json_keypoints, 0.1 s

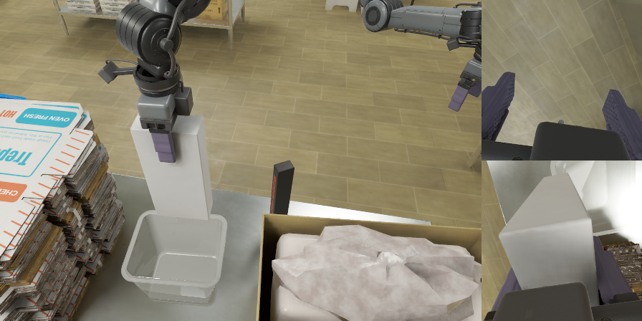R 461 -641 372, 0 0 -100, 71 -70 0, 54. L 645 152 218, 0 0 -100, 0 -100 0, 94. Base. Camera 909 -824 812, -55 42 -72, 61 79 -1
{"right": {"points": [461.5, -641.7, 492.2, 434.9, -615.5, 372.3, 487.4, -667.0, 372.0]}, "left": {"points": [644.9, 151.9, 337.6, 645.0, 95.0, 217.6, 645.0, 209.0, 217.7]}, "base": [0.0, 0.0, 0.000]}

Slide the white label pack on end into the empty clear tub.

{"right": {"points": [492.1, -672.1, 477.9, 467.2, -649.6, 357.8, 516.4, -696.0, 358.0]}, "left": {"points": [645.5, 151.8, 337.9, 645.5, 94.8, 218.0, 645.5, 208.8, 217.9]}}
